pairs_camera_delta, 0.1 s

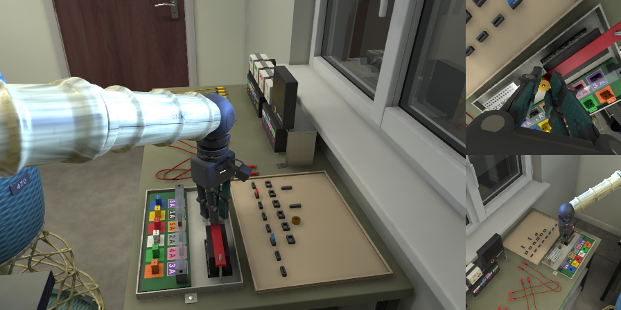R -41 123 830, 0 85 52, -71 36 -60, 16. Base. Camera 620, 0 -86 -51

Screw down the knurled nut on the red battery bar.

position x=-1 y=+0 z=+1 rotation rx=-0.5 ry=+23.1 rz=+14.0 grip=-16 | base forward=+0 left=+0 turn_left=+0.0
